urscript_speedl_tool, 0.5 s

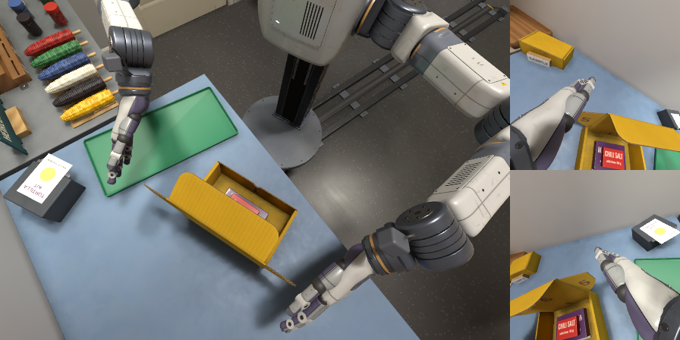R -185 525 218, 59 54 -61, -81 33 -49, 29, tips 55 104 74, 27 142 99, 4 154 102, -18 145 97, -39 121 88. L 85 489 16, -73 59 35, 22 -28 94, 29, tips 56 -104 75, 27 -143 97, 4 -153 102, -18 -145 97, -40 -123 85. Base. Camera 1537, 5 93 36, 100 -5 0

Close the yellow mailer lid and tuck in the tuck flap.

speedl(in_tool([0.029, 0.027, 0.014, -0.06, 0.41, 0.56]), a=5) # right
rq_move(179) # right
set_thumb([0.000, 0.000, 0.000]) # right
set_index([0.000, 0.000, 0.000]) # right
set_middle([0.000, 0.000, 0.000]) # right
set_ring([0.000, 0.000, 0.000]) # right
set_little([0.001, 0.000, 0.000]) # right
speedl(in_tool([-0.004, -0.062, 0.022, 0.08, 0.41, -0.53]), a=5) # left
rq_move(177) # left
set_thumb([0.000, 0.000, 0.000]) # left
set_index([0.000, 0.000, 0.000]) # left
set_middle([0.000, 0.000, 0.000]) # left
set_ring([0.000, 0.000, 0.000]) # left
set_little([0.000, 0.000, 0.000]) # left
set_base([0.000, 0.000, 0.000])
